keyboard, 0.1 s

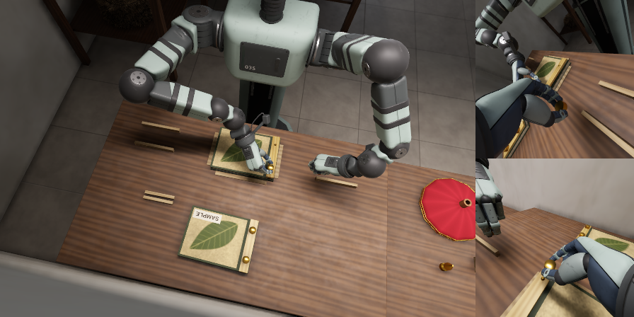R 127 948 391, 66 75 -3, -5 0 -100, 8, tips 13 25 104, 13 54 105, 6 38 54, -8 36 48. L 283 927 372, 0 100 0, 90 0 -45, 14, tips 13 -26 104, 19 -53 105, 5 -52 105, -8 -36 47. Base. Camera 1020, 2 91 40, 100 -2 0

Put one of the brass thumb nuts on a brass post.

R> d2 f3 w3 x8 L> x14
